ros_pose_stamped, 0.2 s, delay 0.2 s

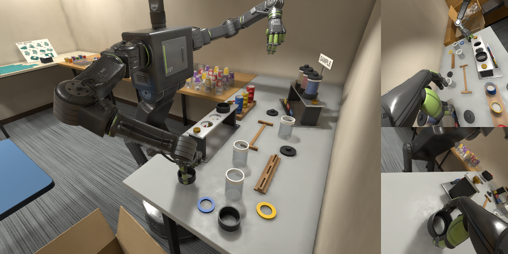R 341 -278 43, 0 -1 -100, -48 88 -1, 61, tips 15 5 125, 24 81 126, 6 80 125, -9 40 59, -21 40 53. L 401 371 367, 1 -1 -100, -47 88 -1, 46, tips 15 -16 124, 24 -77 126, 6 -77 125, -10 -41 66, -22 -39 60. Base. Camera 683 -686 573, -52 68 -53, 81 58 -6
right_pose: {position: {x: 0.3414, y: -0.2783, z: 0.0433}, orientation: {x: 0.250, y: -0.968, z: 0.003, w: 0.000}}
right_gripper: {position: 0.0608}
right_thumb: {thumb_x: 0.0150, thumb_y: 0.0048, thumb_z: 0.1246}
right_index: {index_x: 0.0244, index_y: 0.0807, index_z: 0.1255}
right_middle: {middle_x: 0.0062, middle_y: 0.0804, middle_z: 0.1253}
right_ring: {ring_x: -0.0094, ring_y: 0.0399, ring_z: 0.0586}
right_little: {little_x: -0.0212, little_y: 0.0400, little_z: 0.0532}
left_pose: {position: {x: 0.4008, y: 0.3710, z: 0.3667}, orientation: {x: -0.240, y: 0.971, z: -0.004, w: 0.002}}
left_gripper: {position: 0.0464}
left_thumb: {thumb_x: 0.0153, thumb_y: -0.0159, thumb_z: 0.1244}
left_index: {index_x: 0.0242, index_y: -0.0772, index_z: 0.1256}
left_middle: {middle_x: 0.0061, middle_y: -0.0774, middle_z: 0.1254}
left_ring: {ring_x: -0.0099, ring_y: -0.0406, ring_z: 0.0658}
left_little: {little_x: -0.0215, little_y: -0.0388, little_z: 0.0596}
base: {forward: 0.0000, left: 0.0000, turn_left: 0.000}

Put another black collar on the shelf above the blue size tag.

right_pose: {position: {x: 0.3408, y: -0.2761, z: 0.1340}, orientation: {x: 0.249, y: -0.968, z: 0.003, w: 0.001}}
right_gripper: {position: 0.0459}
right_thumb: {thumb_x: 0.0162, thumb_y: 0.0275, thumb_z: 0.1232}
right_index: {index_x: 0.0230, index_y: 0.0686, index_z: 0.1243}
right_middle: {middle_x: 0.0061, middle_y: 0.0693, middle_z: 0.1231}
right_ring: {ring_x: -0.0104, ring_y: 0.0415, ring_z: 0.0569}
right_little: {little_x: -0.0213, little_y: 0.0412, little_z: 0.0516}
left_pose: {position: {x: 0.4003, y: 0.3709, z: 0.3670}, orientation: {x: -0.240, y: 0.971, z: -0.004, w: 0.002}}
left_gripper: {position: 0.0468}
left_thumb: {thumb_x: 0.0155, thumb_y: -0.0155, thumb_z: 0.1245}
left_index: {index_x: 0.0242, index_y: -0.0773, index_z: 0.1256}
left_ring: {ring_x: -0.0100, ring_y: -0.0407, ring_z: 0.0658}
left_little: {little_x: -0.0211, little_y: -0.0393, little_z: 0.0592}
base: {forward: 0.0001, left: 0.0001, turn_left: 0.000}
